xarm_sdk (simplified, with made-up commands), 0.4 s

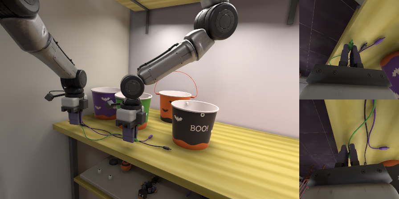R 85 -93 40, 0 0 -100, 85 -52 0, 9. L 239 124 40, 0 0 -100, 95 -31 0, 9. Base. Camera -407 -73 275, 97 -15 -21, -15 -99 6
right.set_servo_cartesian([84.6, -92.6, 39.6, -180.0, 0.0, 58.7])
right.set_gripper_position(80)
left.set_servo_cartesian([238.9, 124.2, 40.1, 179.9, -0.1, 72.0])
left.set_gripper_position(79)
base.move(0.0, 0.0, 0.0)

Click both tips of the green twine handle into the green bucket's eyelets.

right.set_servo_cartesian([88.1, -100.0, 151.4, -180.0, -0.1, 51.7])
right.set_gripper_position(1)
left.set_servo_cartesian([234.1, 121.9, 151.7, 179.8, -0.1, 65.1])
left.set_gripper_position(1)
base.move(-0.1, 0.1, 0.0)
